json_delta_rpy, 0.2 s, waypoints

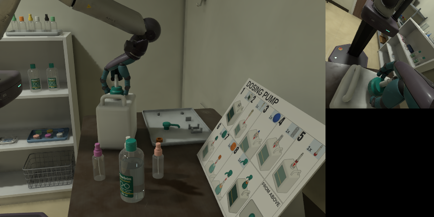R 513 11 191, -1 1 -100, -93 36 1, 54, tips 15 12 124, 23 81 125, 7 81 125, -10 40 66, -21 39 60. Base. Camera 597 -959 475, 7 94 -34, 100 -8 1

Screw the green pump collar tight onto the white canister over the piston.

{"arm": {"position": {"x": 1.1, "y": 0.2, "z": -0.6}, "rotation": {"roll": -0.3, "pitch": -0.3, "yaw": -0.5}, "grip": 0.46, "thumb": {"thumb_x": 0.0, "thumb_y": 5.0, "thumb_z": 0.0}, "index": {"index_x": 0.0, "index_y": -5.0, "index_z": 0.0}, "middle": {"middle_x": 0.0, "middle_y": -5.0, "middle_z": 0.0}, "ring": {"ring_x": -0.1, "ring_y": 0.0, "ring_z": -0.1}, "little": {"little_x": 0.5, "little_y": 0.0, "little_z": -0.6}}, "base": {"forward": 0.0, "left": 0.1, "turn_left": 0.0}}
